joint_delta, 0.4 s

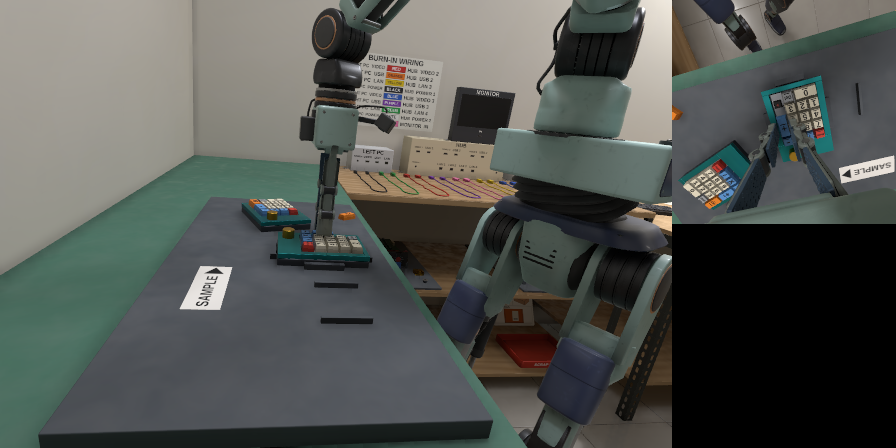R joints -24 58 -58 117 71 51 126, 428 -156 71, 1 1 -100, 40 92 1, 21. Torso joints 416. Camera 748 374 253, -52 -80 -29, -85 52 10

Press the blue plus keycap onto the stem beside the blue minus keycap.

R498497496501496502502500
